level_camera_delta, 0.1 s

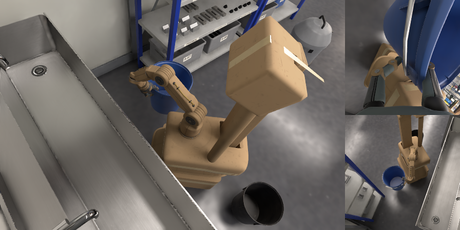R -10 1036 750, 40 88 25, 75 -47 47, 5, tips 0 -7 121, 10 8 122, -10 15 121. Camera 1528, 9 86 51, 99 -10 0

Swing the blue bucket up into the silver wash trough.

R470464492501501499495t500532476i500477487m500483493
